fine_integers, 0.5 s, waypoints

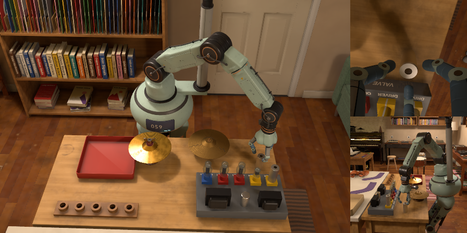R 304 475 98, 0 -1 -100, 39 92 -1, 52, tips 0 -33 147, 30 17 147, -29 17 147. Base. Camera 1436 106 1348, -74 -2 -67, -2 100 0
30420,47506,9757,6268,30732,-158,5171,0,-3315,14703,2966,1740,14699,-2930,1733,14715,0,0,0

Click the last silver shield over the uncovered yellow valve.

30490,47329,6579,6268,30732,-161,1644,0,-1861,14415,1487,842,14314,-1400,836,14329,4,2,0
